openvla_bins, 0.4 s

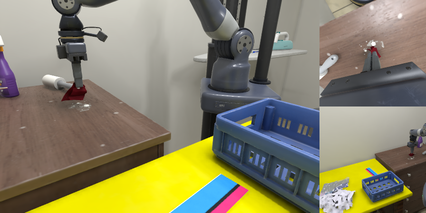R -252 -74 616, 0 94 35, 53 30 -79, 2. Camera 1027, 0 -94 -35

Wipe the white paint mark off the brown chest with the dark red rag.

138 156 142 128 128 128 0
